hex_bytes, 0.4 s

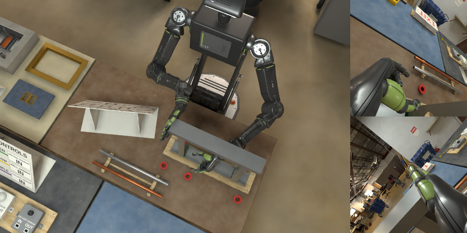R 38 1355 466, 47 0 -88, -88 0 -47, 30, tips 56 104 74, 27 144 97, 4 154 102, -17 145 97, -39 121 88. L 91 1585 382, -90 37 23, 12 -30 95, 38, tips 15 -10 124, 15 -83 126, 6 -43 74, -10 -40 66, -21 -39 59. Base. Camera 1710, 0 93 37, 100 0 0

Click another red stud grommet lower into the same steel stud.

800800800800800800B1380080080080080080080080080080080080080080080072467B88B8BD5069C2992800800800800800800800800800800800800800800800800800800
